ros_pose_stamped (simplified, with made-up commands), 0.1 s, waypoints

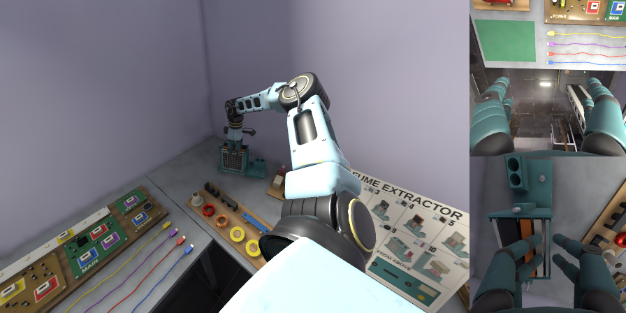R 476 -546 158, 0 1 -100, -41 91 0, 14, tips 19 -15 131, 19 15 131, -19 15 131, -19 -15 131. L 396 387 342, 0 0 -100, 0 -100 0, 112, tips 19 66 131, 19 -66 131, -19 -66 131, -19 66 131. Base. Head -52 40. Camera 106 -67 631, 47 -60 -65, -79 -62 0
right_pose: {position: {x: 0.4759, y: -0.5463, z: 0.1584}, orientation: {x: -0.208, y: 0.978, z: 0.003, w: 0.003}}
right_gripper: {position: 0.0144}
right_thumb: {thumb_x: 0.0186, thumb_y: -0.0154, thumb_z: 0.1308}
right_index: {index_x: 0.0186, index_y: 0.0152, index_z: 0.1310}
right_middle: {middle_x: -0.0186, middle_y: 0.0151, middle_z: 0.1314}
right_ring: {ring_x: -0.0186, ring_y: -0.0151, ring_z: 0.1313}
left_pose: {position: {x: 0.3959, y: 0.3867, z: 0.3425}, orientation: {x: 1.000, y: 0.000, z: -0.001, w: 0.000}}
left_gripper: {position: 0.1117}
left_thumb: {thumb_x: 0.0186, thumb_y: 0.0661, thumb_z: 0.1311}
left_index: {index_x: 0.0186, index_y: -0.0661, index_z: 0.1310}
left_middle: {middle_x: -0.0186, middle_y: -0.0661, middle_z: 0.1310}
left_ring: {ring_x: -0.0186, ring_y: 0.0661, ring_z: 0.1310}
base: {forward: 0.0000, left: 0.0000, turn_left: 0.000}
head: {pan: -0.907, tilt: 0.700}

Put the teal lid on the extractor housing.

right_pose: {position: {x: 0.4759, y: -0.5464, z: 0.1584}, orientation: {x: -0.208, y: 0.978, z: 0.001, w: 0.000}}
right_gripper: {position: 0.0154}
right_thumb: {thumb_x: 0.0186, thumb_y: -0.0153, thumb_z: 0.1308}
right_index: {index_x: 0.0186, index_y: 0.0164, index_z: 0.1310}
right_middle: {middle_x: -0.0186, middle_y: 0.0156, middle_z: 0.1314}
right_ring: {ring_x: -0.0186, ring_y: -0.0162, ring_z: 0.1313}
left_pose: {position: {x: 0.3955, y: 0.3867, z: 0.3418}, orientation: {x: 1.000, y: 0.001, z: 0.000, w: 0.000}}
base: {forward: 0.0001, left: 0.0000, turn_left: 0.001}
head: {pan: -0.906, tilt: 0.700}
